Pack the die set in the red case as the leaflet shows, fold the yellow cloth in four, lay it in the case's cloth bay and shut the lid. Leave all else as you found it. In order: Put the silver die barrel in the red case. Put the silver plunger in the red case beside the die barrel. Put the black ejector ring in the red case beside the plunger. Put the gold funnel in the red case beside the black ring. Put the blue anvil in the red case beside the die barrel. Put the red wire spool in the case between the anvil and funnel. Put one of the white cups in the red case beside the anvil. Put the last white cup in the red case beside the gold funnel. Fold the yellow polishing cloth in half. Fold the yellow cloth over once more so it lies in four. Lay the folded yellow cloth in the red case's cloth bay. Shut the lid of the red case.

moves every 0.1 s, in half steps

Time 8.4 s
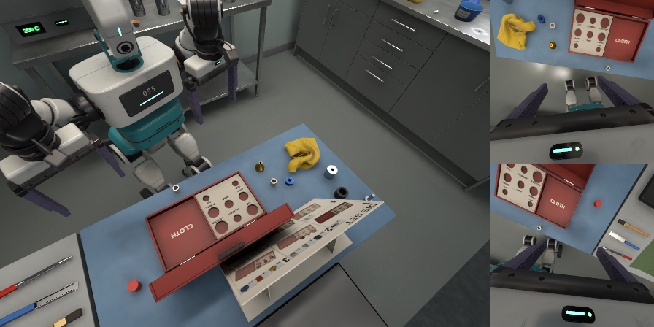C557 R408621313500600500433500426128e340576337 L478615379500600500433500426128e468567451

hold
R500496500 L500496500
R500486500e500486500 L500486500e500486500
R500474500e500472500 L500474500e500472500
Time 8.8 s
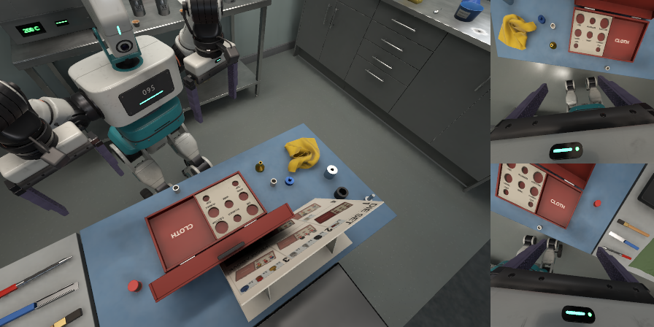C557 R408618313500600500433500426128e340575337 L478613379500600500433500426128e468565451

R500462500e500462500 L500464500e500462500
R500454500e502458501 L500454500e498460499
R500450500e503456503 L500450500e500460497
R500456500e502458501 L500456500e500460497
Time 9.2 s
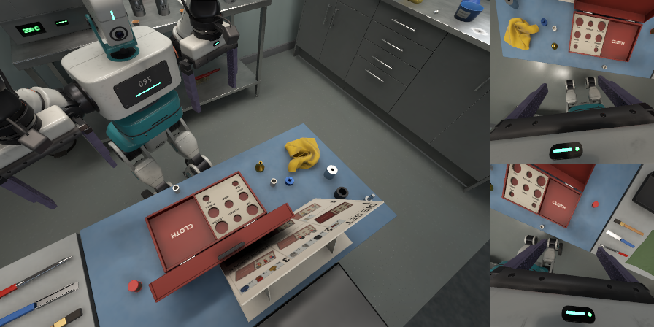C557 R408608313500600500433500426128e341566337 L478602379500600500433500426128e468557451

R500458500e500460500 L500458500e498460499
R500462500e500460500 L500460500e500460500
R500462500e500460500 L500462500e502460501
R500460500e500460500 L500462500e502460501
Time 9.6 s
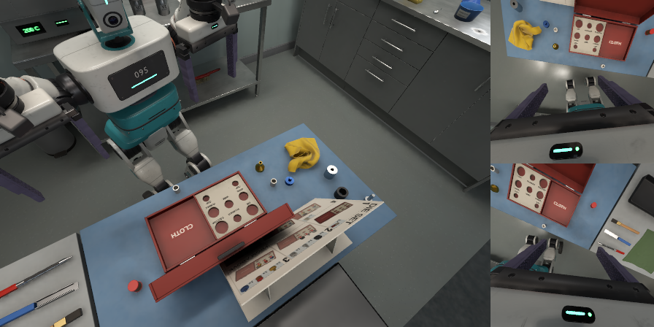C557 R408599313500600500433500426128e341557337 L478593379500600500433500426128e468548451

R500460500e498460499 L500462500e500460500
R500460500e500460500 L500460500e500460500
R500460500e500460500 L500458500e500460500
R500462500e500460500 L500460500e500460500
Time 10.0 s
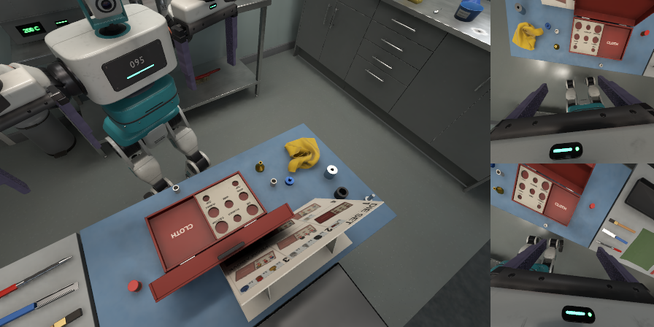C557 R408590313500600500433500426128e341548337 L478584379500600500433500426128e468539451

R500462500e498460499 L500462500e500460500
R500464500e498462499 L500464500e502458501
R500470500e495462496 L500472500e502458504
R500484500e497476497 L500484500e502472504
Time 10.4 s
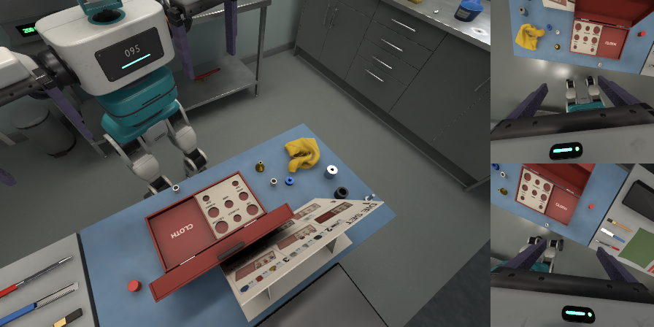C557 R408583313500600500433500426128e340539337 L478577379500600500433500426128e468530451

hold
hold
hold
hold
hold
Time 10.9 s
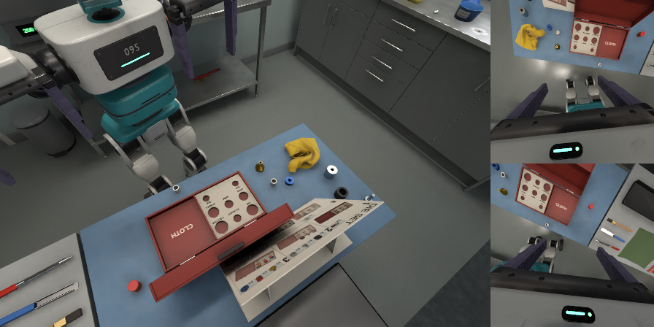C557 R408583313500600500433500426128e340538336 L478577379500600500433500426128e468529451

R498498499
R495498496500502500500
R490496494498504499500
R482496490498506496500
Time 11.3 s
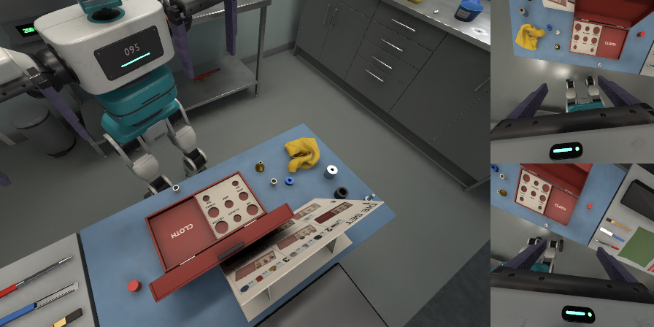C557 R406582312501600499432500427128e339538337 L478577379500600500433500426128e468529451

R476496488498508496500e475502507
R471496485498510496500e472500510
R468496482500512494500e467504508
R462496480500514494500e461510508
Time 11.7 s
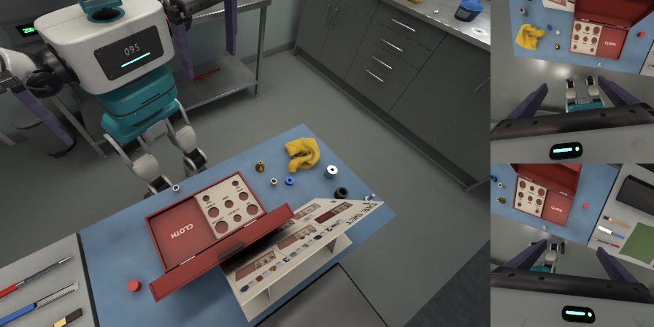C557 R400582309505600498426503433128e332539338 L478577379500600500433500426128e468529451

R456498480499514492500e457512510
R453502481499516492500e451516511
R450504481501518490500e450520509
R450508481502518489500e448524511
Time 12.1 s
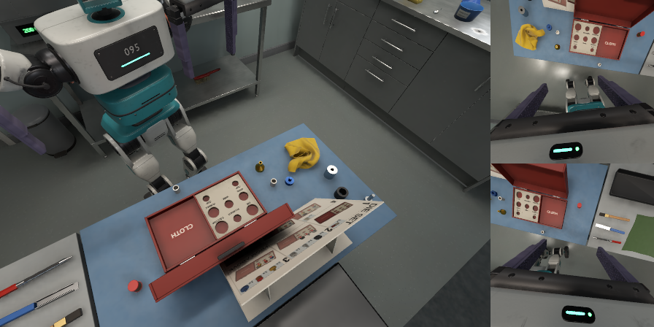C557 R389582304513599497418509443128e322543340 L478577379500600500433500426128e468529451

R452514482502516489500e447530510
R452520485505516488500e448534508
R457524489506514487500e449540506
R463530491506512487500e452548503
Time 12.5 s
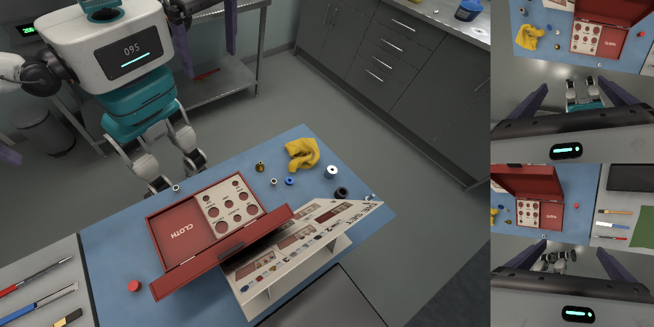C557 R379587301523597499414520453128e310551342 L478577379500600500433500426128e468529451

R468536494509512487500e456552502
R479540497510510485500e460554500
R490542502510506485500e467558495
R502544507510504485500e474562491
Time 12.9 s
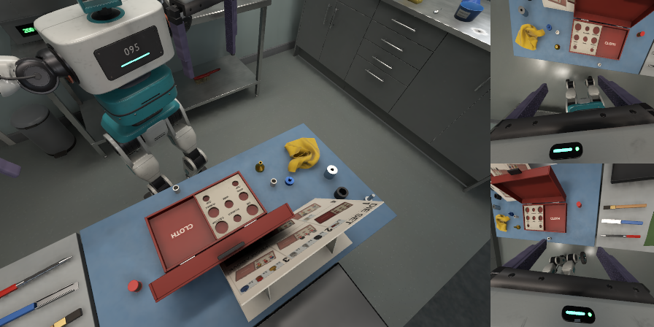C557 R375595301534594504414532460128e301564342 L478577379500600500433500426128e468529451

R514546512512502484500e482562487
R524544515512498486500e490566481
R534542519510494488500e500562476
R541538523510490488500e507558474
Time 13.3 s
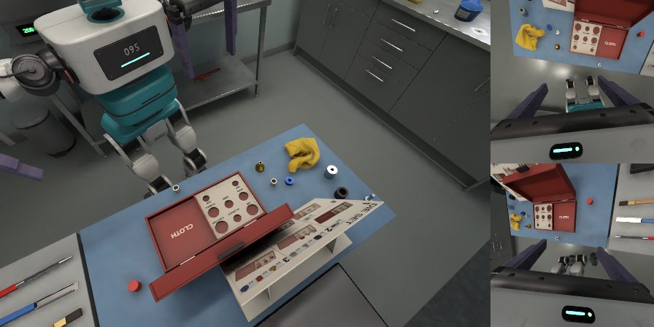C557 R382606305545588513420547462128e298578338 L478577379500600500433500426128e468529451

R547532525509488489500e515554471
R547526525507486492500e524548466
R544524522504484495500e527542465
R540520518503484497500e532532467
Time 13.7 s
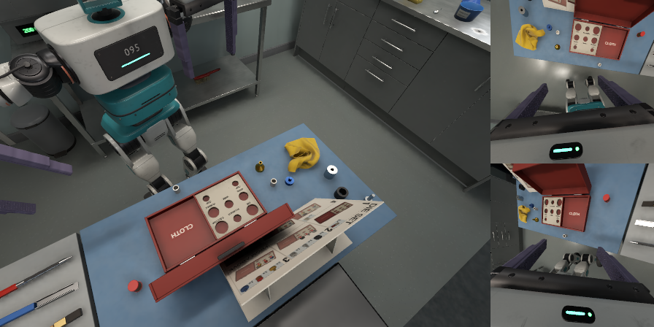C557 R392612310548585522427553456128e303589331 L478577379500600500433500426128e468529451

R532516515502484501500e536524468
R528514511500484506500e539516467 Le500498500
R524510505498484509500e540508472
R523506504494484510500e545498470 Le502500501
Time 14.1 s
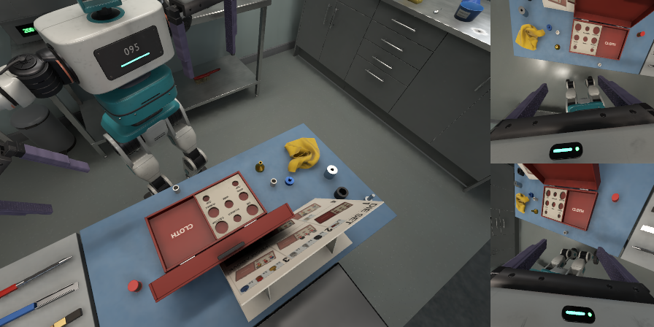C557 R398614312541587527431549447128e311593324 L477577379500600500433500426128e468529451

R520504501492484512500e541490474 Le500502500
R514500499492486512500e540486479
R511498496491488513500e537482482
R508494497488488514500e534474485
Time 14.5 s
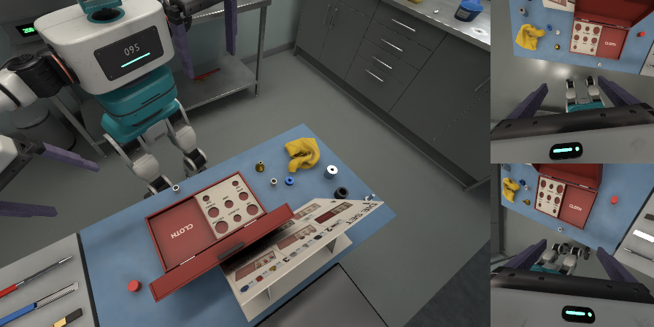C557 R401614312530592526432540438128e320590319 L478577379500600500433500426128e468529451

R508490494487488515500e532470488
R504488493487492515500e529468491
R501486490487494515500e526466494
R499484489485494514500e522470496
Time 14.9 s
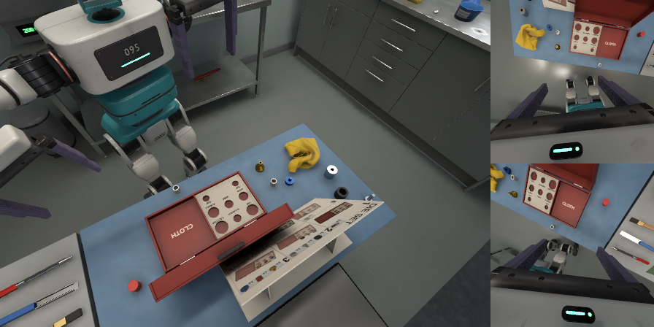C557 R402612310518597518433525430128e326583317 L478577379500600500433500426128e468529451

R496484489487496512500e520468499
R496484489487496512500e514468502
R494482489488498511500e514470502
R494482489489500509500e511474502
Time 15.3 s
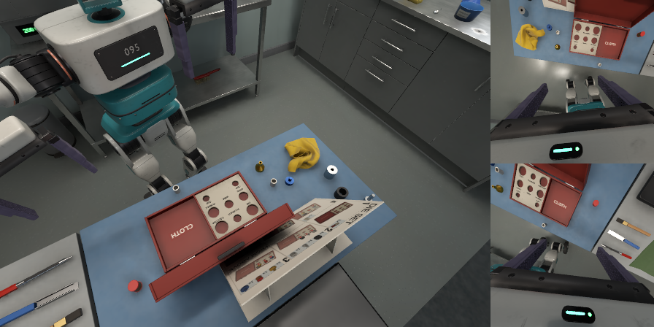C557 R400607307507599508433511426128e330576317 L478577379500600500433500426128e468529451

R492484491489500509500e510476504
R492486491492500509500e510478504
R494488492493500508500e507482504
R495490493493500505500e505484504
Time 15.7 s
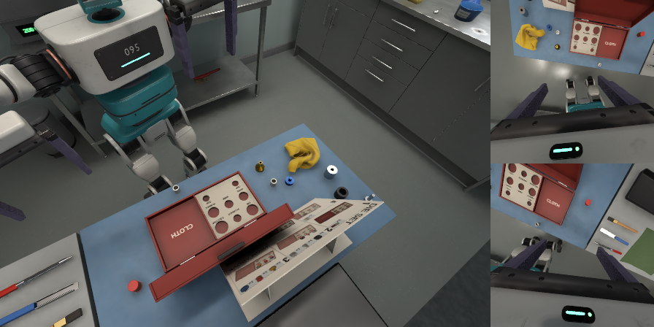C557 R399605305501600501433502426128e332571317 L478577379500600500433500426128e468529451

R495492496
R497494497499500502500
R498498499
hold
hold
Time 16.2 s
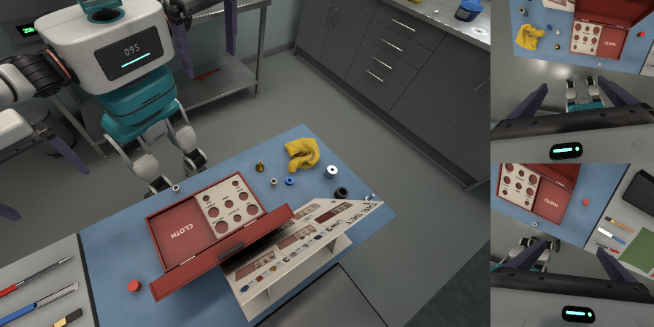C557 R398604305500600500433500426128e332570318 L478577379500600500433500426128e468529451

B500500502
B500500510
B500500524
R503500503 L502500501 B500500538
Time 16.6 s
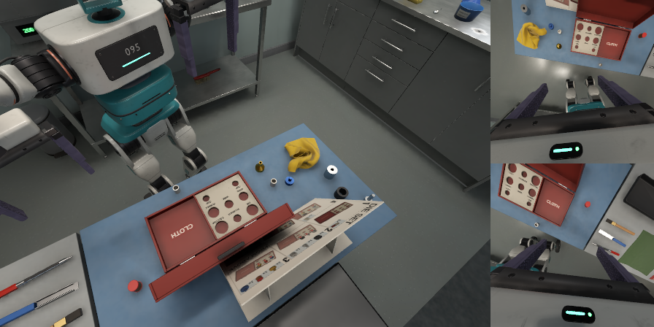C557 R403604305500600500436501423128e337570316 L479577382500600500436500423128e468529454

L503500503 B500500550
R503500500 B500500559
B500500566
R502500501 B500500571
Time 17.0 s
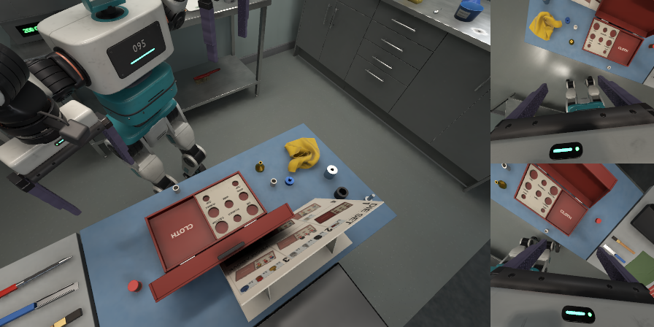C557 R427604310500600500450500413128e360570309 L489577400500600500450500413128e464529468

L500500503 B500500573
B500500571
B500500567
L498500499 B500500561
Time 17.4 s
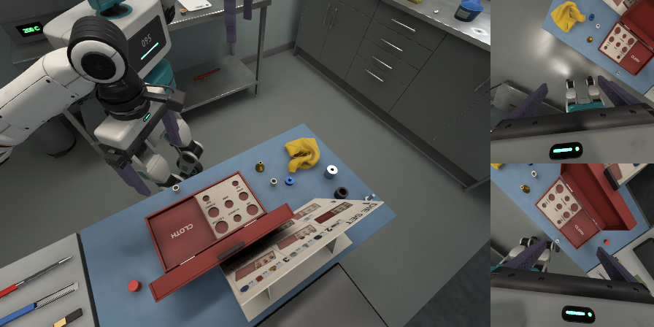C557 R455604323500600500470500405128e389570307 L495577424500600500470500404128e456529485

B500500552
R498500499 B500500541
L500500497 B500500528
B500500514
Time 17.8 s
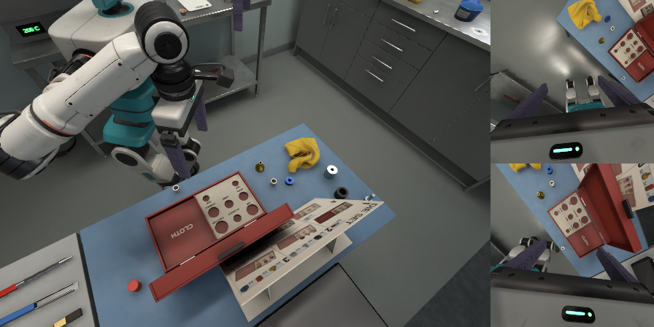C557 R469604333500600500483500401128e407570308 L497577438500600500483500401128e450529494

R497500497 L498500496 B504500501
B514500490
B527500481
B540499473
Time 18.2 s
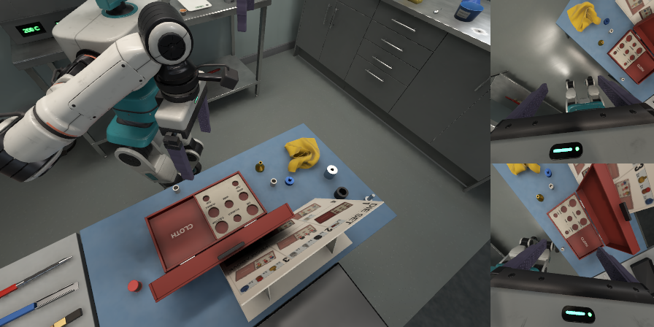C557 R472603330500600500481500402128e409570307 L501577434501600500481500402128e457529491

B551498467
R503502497 B557498462
L503500497 B560498460
R498500499 B560498460
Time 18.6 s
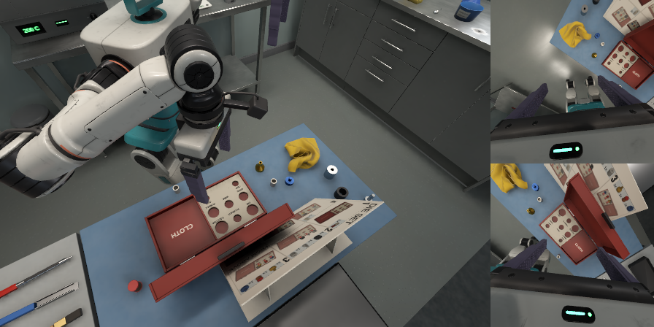C557 R483604315500600500470500405128e417570299 L524577415500600500470500405128e486529477

B556498462
B549498466
B540499473
B528499481
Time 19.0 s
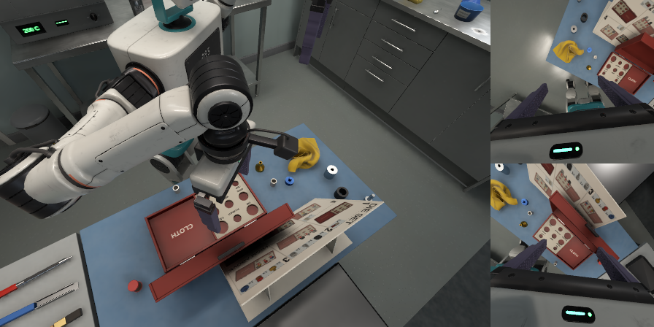C557 R490604302500600500461500408128e424570292 L542577398500600500461500408128e511529461

B515500490
R497498503 L496498505 B504500494
B499500487
B498500474
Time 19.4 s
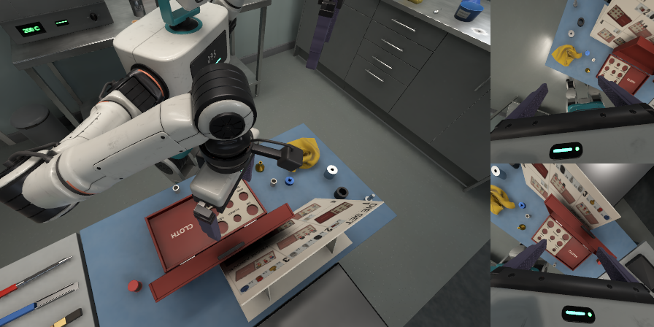C557 R490603298500600500457500410128e423570291 L545577392500600500457500410128e516529458

L498500496 B500500460
R500502497 B501500448
R498500499 L500500497 B501500438
L498500499 B500500432
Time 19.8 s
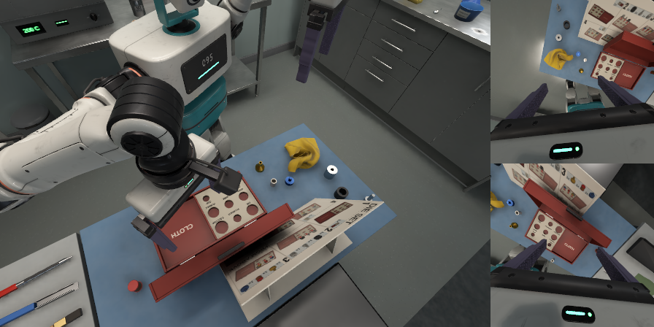C557 R470604291500600500444500417128e403570295 L539577375500600500444500417128e520529446

R497500500 B500500428
B500500428
B500500430
B500500436
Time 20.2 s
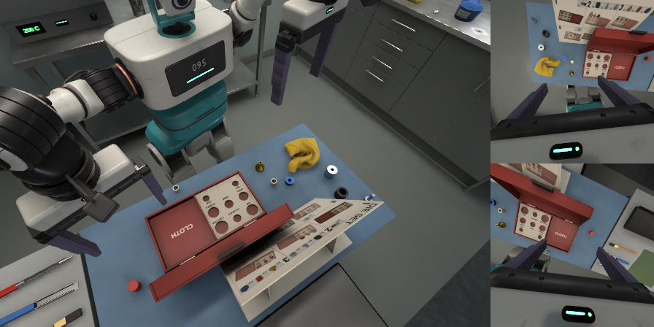C557 R440604288500600500427501432128e375570307 L525577355500600500427500432128e522529427

B500500444
B500500454
R503500500 B500500466
B500500480
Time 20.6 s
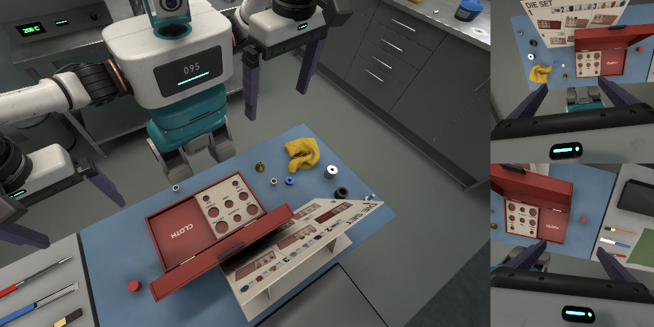C557 R420604289501600500418501443128e359570317 L514577343500600500418500443128e522529415

L504500501
R503500500
hold
hold
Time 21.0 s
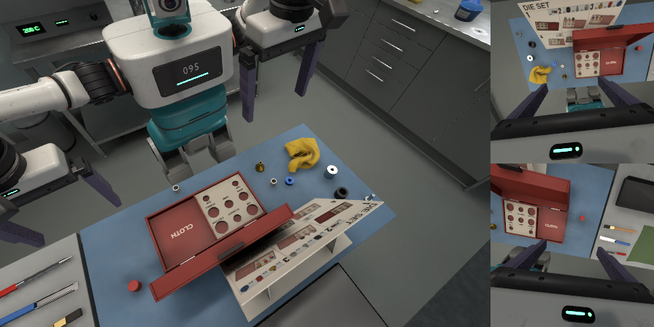C557 R419604290500600500417500444128e358570318 L514577343500600500417500444128e522529415

hold
R502510504 L510510504e517504504
R503526508500500500460 L525524508500498500460e536510510
R505556515500500500460 L544550514500498500460
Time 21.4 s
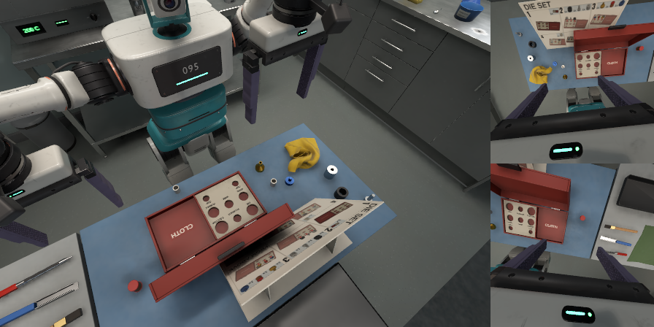C557 R419606291500600500417500444128e357571318 L516580343500600500418500443128e526530416

R507582519500500500460 L557572520500498500460e565520529
R507592522500500500460 L561582524e572528530
R509594523500500500460 L563582522500496500500
R507594522500500500462 L563582522500496500460e561534524
